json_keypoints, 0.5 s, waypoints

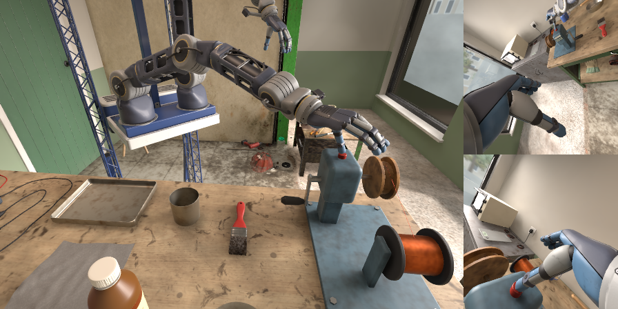R 1032 67 247, 59 28 -76, 81 -21 55, 81, tips 13 -10 103, 18 89 104, 3 90 105, -11 90 102. L 527 339 370, 0 0 -100, -100 0 0, 81, tips 13 10 103, 18 -89 104, 3 -89 105, -11 -90 102. Camera 1207 -401 484, -68 52 -51, 62 79 -1
{"right": {"points": [961.6, 33.6, 338.0, 991.0, 77.9, 219.3, 1072.6, 56.6, 274.2], "thumb": [12.6, -10.2, 103.3], "index": [17.8, 89.0, 104.3], "middle": [3.3, 89.6, 105.3], "ring": [-10.5, 89.9, 102.2]}, "left": {"points": [527.6, 339.1, 490.4, 477.1, 339.0, 370.5, 577.7, 339.1, 370.3], "thumb": [12.6, 10.3, 103.3], "index": [17.8, -89.0, 104.3], "middle": [3.4, -89.5, 105.3], "ring": [-10.6, -90.1, 102.1]}}

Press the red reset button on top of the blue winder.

{"right": {"points": [961.7, 30.8, 337.3, 992.9, 75.4, 220.6, 1069.0, 53.3, 269.8], "thumb": [12.7, 1.5, 104.6], "index": [17.8, 78.0, 105.3], "middle": [3.3, 77.6, 105.3], "ring": [-10.5, 77.9, 102.2]}, "left": {"points": [527.7, 338.6, 490.3, 477.1, 338.5, 370.4, 577.7, 338.6, 370.2]}}
